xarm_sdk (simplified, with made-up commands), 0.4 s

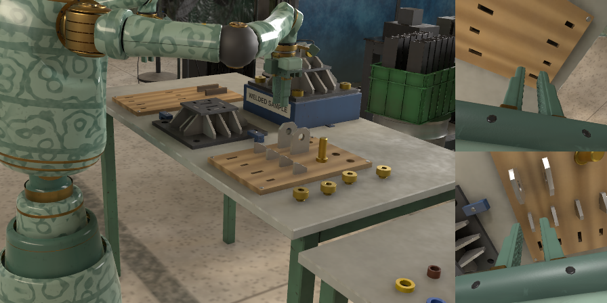R 566 -253 975, 0 0 -100, 0 -100 0, 24. L 431 362 984, 0 1 -100, -96 -27 0, 18. Base. Camera -268 -1465 1376, 46 82 -35, 88 -48 2
right.set_servo_cartesian([565.9, -253.1, 975.4, 180.0, 0.0, 0.3])
right.set_gripper_position(189)
left.set_servo_cartesian([430.9, 362.2, 984.3, 180.0, 0.5, -74.1])
left.set_gripper_position(138)
base.move(0.0, 0.0, 0.0)

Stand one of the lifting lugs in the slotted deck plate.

right.set_servo_cartesian([565.6, -253.4, 975.8, 180.0, -0.1, 0.3])
left.set_servo_cartesian([430.4, 362.1, 984.5, 180.0, 0.5, -74.1])
base.move(26.0, -13.7, 3.3)
